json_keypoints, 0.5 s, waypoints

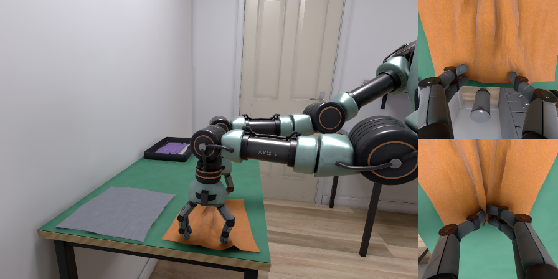R 646 -102 15, 1 0 -100, 100 -3 1, 0, tips 0 -11 143, 12 5 144, -12 6 144. L 647 99 23, 3 0 -100, -100 3 -3, 73, tips 0 46 146, 12 -44 146, -12 -44 146. Base. Camera 564 579 386, 16 -96 -24, -99 -17 2
{"right": {"points": [645.0, -102.2, 135.0, 636.5, -101.6, 14.8, 656.5, -102.1, 15.1], "thumb": [0.0, -11.2, 142.7], "index": [11.5, 5.2, 144.1], "middle": [-11.5, 6.1, 144.2]}, "left": {"points": [644.0, 99.4, 142.7, 601.0, 100.5, 21.5, 693.7, 98.1, 24.1], "thumb": [0.0, 45.8, 145.5], "index": [11.5, -44.2, 146.4], "middle": [-11.5, -43.7, 146.3]}, "base": [0.0, 0.0, 0.000]}

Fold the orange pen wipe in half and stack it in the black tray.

{"right": {"points": [644.1, -101.6, 131.8, 636.4, -101.7, 11.6, 656.4, -102.2, 12.0], "thumb": [0.0, 7.0, 133.0], "index": [11.5, -8.6, 137.5], "middle": [-11.5, -8.2, 137.2]}, "left": {"points": [644.1, 97.8, 139.2, 599.5, 99.2, 18.5, 692.5, 96.5, 20.0], "thumb": [0.0, 45.6, 145.5], "index": [11.5, -44.6, 146.1], "middle": [-11.5, -44.1, 146.3]}, "base": [-0.2, 0.6, 0.000]}
